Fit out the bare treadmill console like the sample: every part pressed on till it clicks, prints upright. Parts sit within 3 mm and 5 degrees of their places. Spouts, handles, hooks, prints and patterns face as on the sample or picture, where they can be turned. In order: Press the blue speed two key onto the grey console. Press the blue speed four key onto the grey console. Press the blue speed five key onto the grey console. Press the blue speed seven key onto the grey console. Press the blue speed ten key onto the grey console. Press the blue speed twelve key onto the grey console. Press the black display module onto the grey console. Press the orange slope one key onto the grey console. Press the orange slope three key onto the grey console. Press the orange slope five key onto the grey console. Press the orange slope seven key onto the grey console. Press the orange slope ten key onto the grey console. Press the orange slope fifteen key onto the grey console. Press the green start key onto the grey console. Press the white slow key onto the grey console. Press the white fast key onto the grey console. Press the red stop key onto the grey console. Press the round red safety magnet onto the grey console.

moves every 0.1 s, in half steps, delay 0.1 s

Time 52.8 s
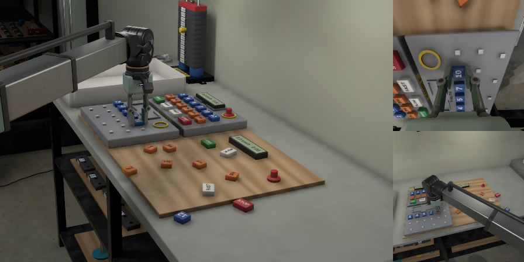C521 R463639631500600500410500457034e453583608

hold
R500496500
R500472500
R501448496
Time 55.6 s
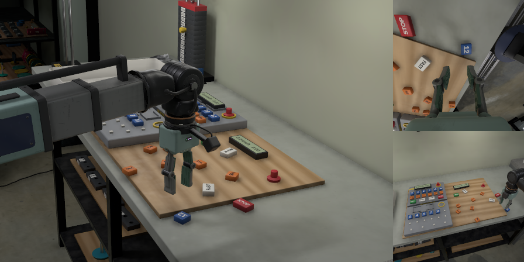C521 R497638522500600500434500425039e477583505

R511526464
hold
R501506494
hold
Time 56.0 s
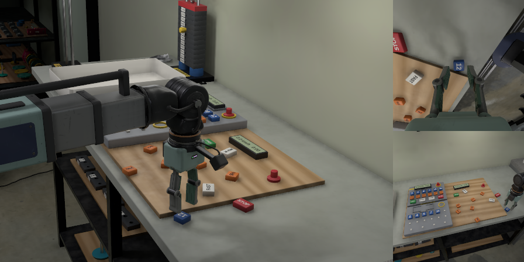C521 R499642516500600500436501423039e478586501

hold
R500514500500502500500
R500528500500504500500
R500538500
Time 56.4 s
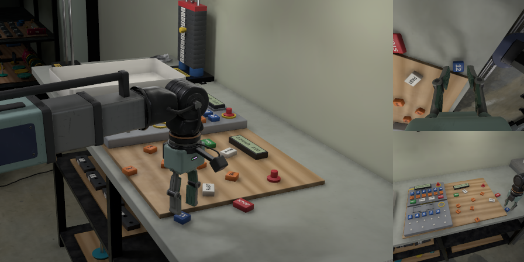C521 R499643515500600500435500424039e478587501

R500538502
R500528502
R498516500500500500461
R500506500
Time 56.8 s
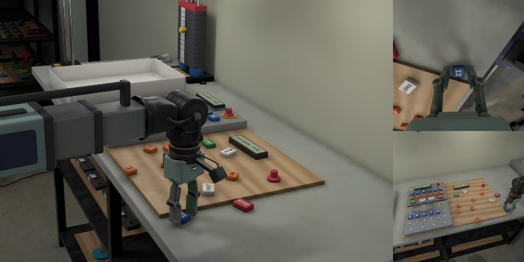C521 R499649516500600500435500424038e478591502

hold
hold
R500496500
R500472500
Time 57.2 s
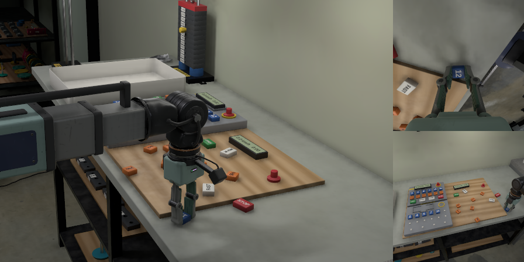C521 R499649516500600500435500424026e478591502

R499444504500498500500
R495422519500486500500
R488418542500470500500
R478428574498446500500
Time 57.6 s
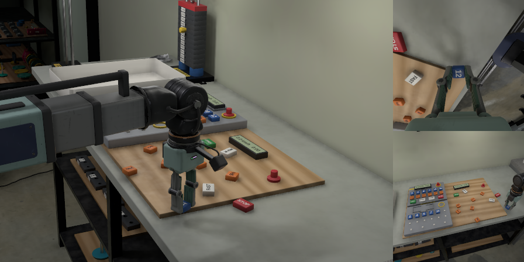C521 R498637519501600500442501419026e477583503

R472442601500428500500
R467462620500414502500
R464480629500408502500
R462492629500406502500
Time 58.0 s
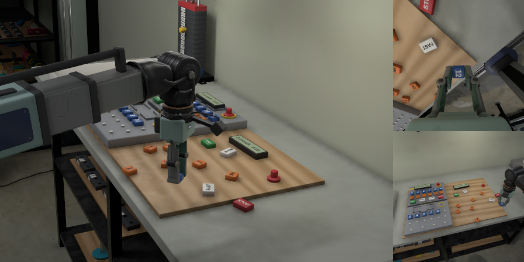C521 R493631535500600500477500403026e474577518

R463498631500406500500
R462500629500406500500
R465500631502408500500
R465500631502408500500
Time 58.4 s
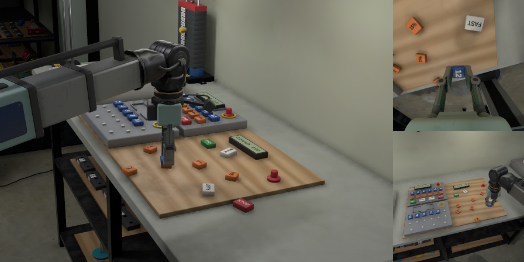C521 R486631558500600500534500406026e470576537

R465500631502406500500
R462500629500406500500
R462500629500406500500
R462500629500406500500
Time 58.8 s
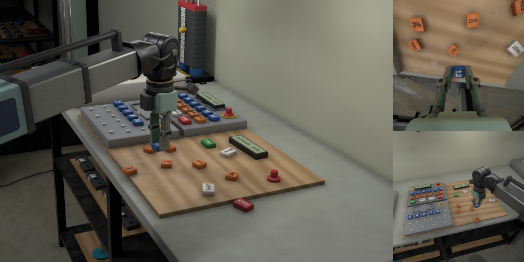C521 R480631578500600500576500434026e466576556

R465500631500406502500
R465500631500406502500
R465500631500406502500
R463500631502406500500
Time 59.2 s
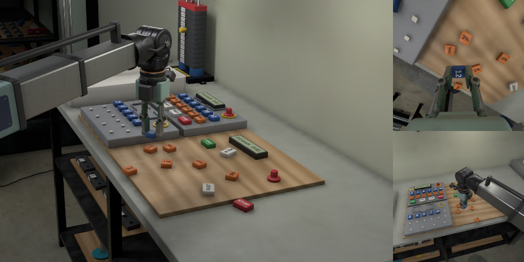C521 R474631598500600499598500480026e462576575

R464500627502408500500
R467500618502412500500
R471502605500420500500
R478508582500434500500
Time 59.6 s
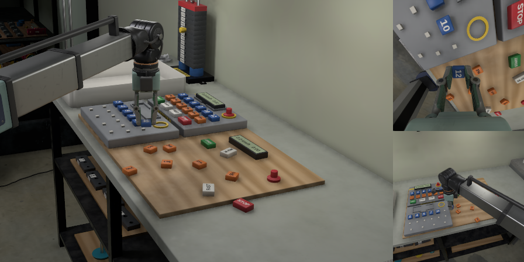C521 R470631615500600500598500522026e458576593

R482514559500452500500
R491514534500470500500
hold
hold
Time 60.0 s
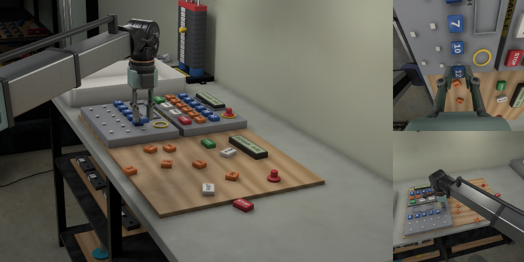C521 R467633622500600500591500543026e457577600

hold
hold
R500512500
R500522500
R500528500
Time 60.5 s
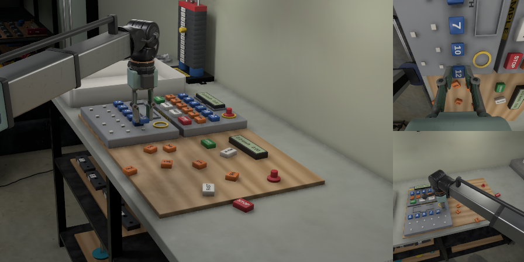C521 R467634622500600500590500543026e456579600

R500526500
R500522500
R500522500
R500520500
